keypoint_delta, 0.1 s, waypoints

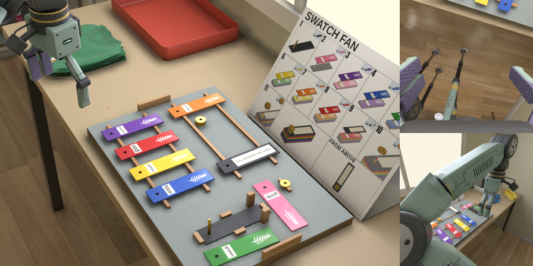R -243 620 881, 0 100 0, 71 0 -70, 120. Base. Camera 903, 1 63 78, 100 -1 0

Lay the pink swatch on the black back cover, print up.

R501501499500499501500500501 B512465500
